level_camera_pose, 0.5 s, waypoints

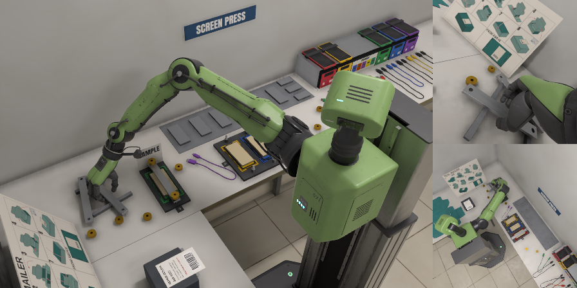R -364 1100 892, 0 100 0, -72 0 -70, 34, tips 15 22 124, 24 72 125, 7 71 126, -10 40 66. Base. Camera 1128, 0 70 71, 100 1 0
R409775473500600500428500430034t500500500i500500500m500500500r500500500 B500500500

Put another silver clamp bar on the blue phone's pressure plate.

R409776473500600500428500430034
